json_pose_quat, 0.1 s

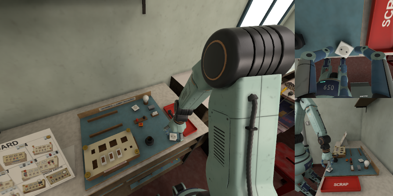R 318 -103 73, 0 0 -100, -49 -87 0, 62, tips 0 -39 147, 34 20 147, -34 20 147. Base. Camera 50 180 732, 67 -26 -70, -36 -93 0
{"arm": {"position": [0.318, -0.103, 0.073], "rotation": [0.002, -0.967, 0.253, 0.000], "gripper": 0.062, "thumb": [0.000, -0.039, 0.147], "index": [0.034, 0.020, 0.147], "middle": [-0.034, 0.020, 0.147]}, "base": [0.000, 0.000, 0.000]}

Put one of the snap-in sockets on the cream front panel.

{"arm": {"rotation": [0.000, -0.968, 0.250, -0.001]}}
